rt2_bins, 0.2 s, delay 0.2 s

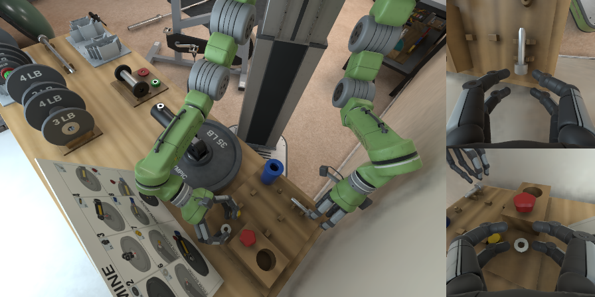R 634 -130 42, 23 84 -50, 96 -27 0, 36, tips 18 -26 131, 18 26 130, -18 26 130, -18 -26 130. L 554 126 50, 26 -19 -95, -77 56 -32, 36, tips 18 26 147, 18 -26 146, -18 -26 147, -18 26 146. Base. Camera 772 -169 653, -54 -3 -84, -16 98 7

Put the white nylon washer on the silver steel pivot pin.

0 128 129 123 128 128 128 195 128 131 128 128 125 128 128 125 128 128 131 128 129 128 123 128 128 128 194 128 125 128 128 131 128 128 131 128 128 125 128 128 128 128
